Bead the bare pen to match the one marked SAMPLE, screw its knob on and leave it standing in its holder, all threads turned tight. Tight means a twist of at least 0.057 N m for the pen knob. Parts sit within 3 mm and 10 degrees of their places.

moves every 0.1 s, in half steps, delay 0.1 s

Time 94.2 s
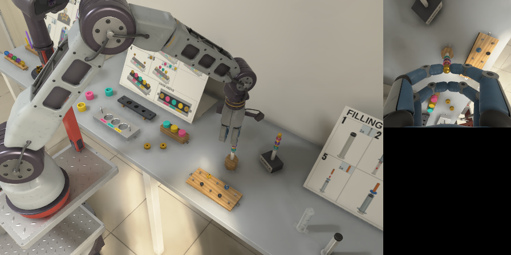C544 R530686431500600500459500409008t518487631i518512631m482507628r482494628e453573407

R509500511500588500500
R508500507500564500500
R505500504500534500500
R503500500500512500500
R500500500
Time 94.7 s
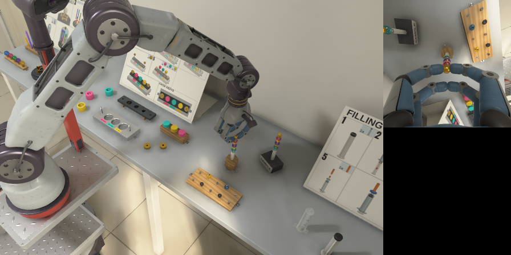C544 R532686433500600500414500448008t518487631i518512631m482507628r482494628e455575409

hold
Rt500503499i500495498m500499500r500501500
Rt500501499i500498499
Rt500499500i500501500m500501500r500499500
R500500500500498500500
R500500500500494500500t500499500i500501500m500501500r500499500
R496500498500476500500t500499500i500501500m500502500r500498500
R494500495500452500500t500497500i500503500m500503500r500497500
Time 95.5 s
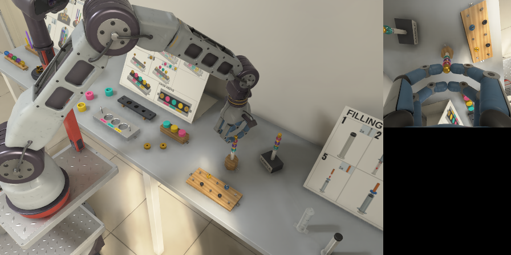C544 R532686433500600500416500446011t518486631i518513631m482508628r482493628e455575409

R493500491500422500500t500495500i500505500m500507501r500492501
R492502486500400500500i500504499m500507501r500492501
R493500485500388500500t500499500m500506502r500493502
R495498484500386500500m500504501
R499500483500386500500
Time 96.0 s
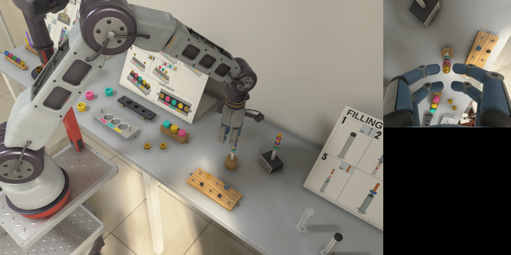C544 R530686430500600500485500401020t518481631i518518631m482516630r482484630e453573407

R504500482500386500500
R508502484500386500500
R509500485500386500500
R513500487499386498500
R515500491499386498500
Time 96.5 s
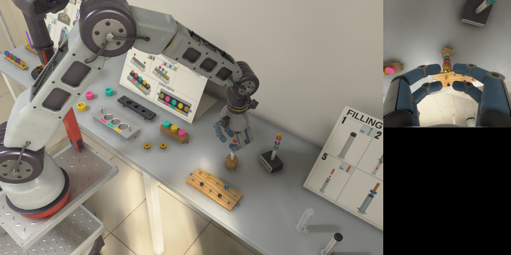C544 R532686426500600500579500439020t518482631i518518631m482517630r482483630e454574405

R516500495500386500500
R517500499500386500500
R517500502500384500500
R518500507499384498500
R515500509499386498500
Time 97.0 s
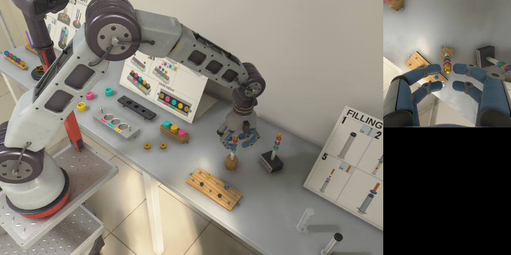C544 R536686425500600500595500530020t518482631i518518631m482517630r482483630e457576405

R513500513500386500500
R511500514498386501500
R507500515499386498500
R501500517500386500500
R499500518500386500500
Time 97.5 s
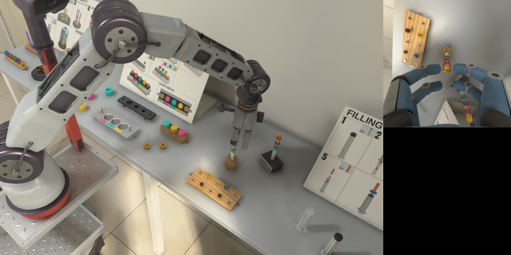C544 R539686428500600500520500598020t518482631i518518631m482517630r482483630e459578407

R496500518500386500500
R492500516499390498500
R491500512499412498500
R492500506500438500500
R497500502500466500500
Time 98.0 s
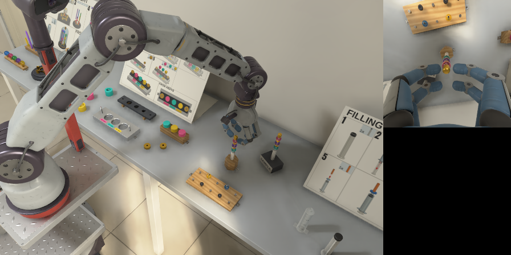C544 R538686433500600500429500571020t518482631i518518631m482517630r482483630e458578409

R498500501500486500500
hold
R500500500
R500500500500500500500
hold
Rt500503499i500498500m500499500r500502500
R503500500t500506499i500495500m500496500r500505500
Rt500506500
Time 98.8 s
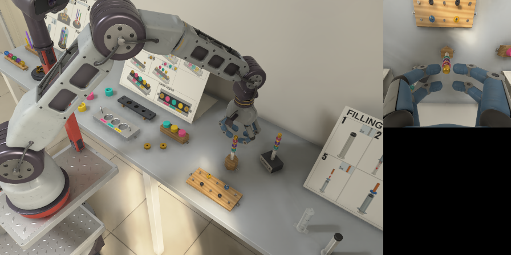C544 R537686433500600500419500558018t518484631i518517631m482517630r482484630e458578409

Ri500495500m500496500r500505500
Rt500500501i500498500m500496500r500504500
R500500500500502500500t500502498i500494497m500495498r500505497
R500500500500506500500t500509493i500483489m500485491r500515490
R503502498500524500500t500516488i500475481m500478483r500522483
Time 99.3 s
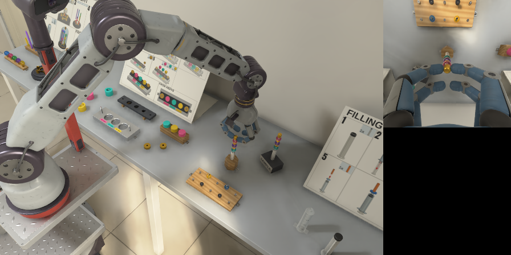C544 R537686433500600500419500559010t518487631i518513631m482511630r482490630e458578409

R506500495500548500500t500513490i500479485m500484488r500516488
R508500491500578500500t500513492i500479487m500486492r500514492
R506500485500604500500t500512493i500481489m500488493r500512494
R504500482501616502500t500510494i500483491m500490495r500510495
R501500482501616502500t500509495i500485492m500492496r500508496
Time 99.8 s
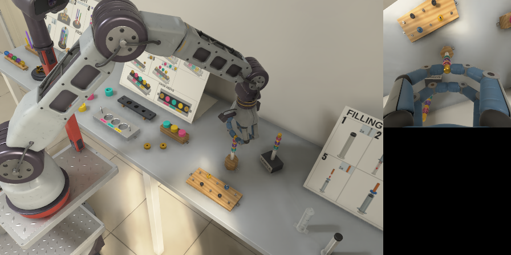C544 R539686431500600500463500593008t518489630i518512630m482506627r482495627e459578408

R499500483500616500500t500507496i500487493m500494497r500506497
R495500484500618500500t500506497i500489495m500495498r500504498
R491500485500618500500i500491496m500497499r500503499
R489500486500616500500t500505498i500492496m500498499r500502499
R486500488500616500500t500504498r500501500
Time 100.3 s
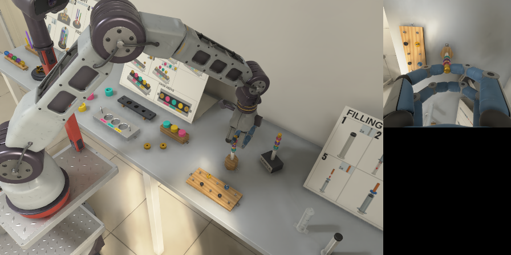C544 R538686426500600500573500569008t518488630i518512631m482507628r482495628e458577405

R484500492500618500500i500493497m500499499
R483500498500618500500t500503498r500500499
R481500502500616500500i500494497r500500499
R481500505500616500500m500499500
R483500508500618500500t500504498i500493497r500501500
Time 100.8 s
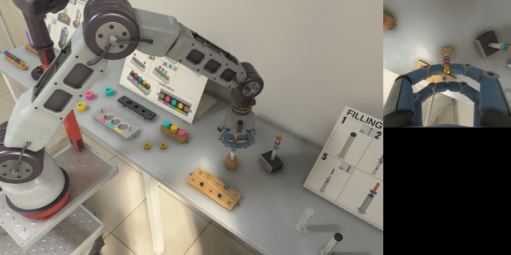C544 R534686425500600500598500478009t518488630i518512631m482508628r482494628e455574405

R487500513500618500500t500505497i500492496m500497499r500503499
R491502515502612499500m500497498
R494500512502592499500
R496500511501570502500
R497500510501554502500
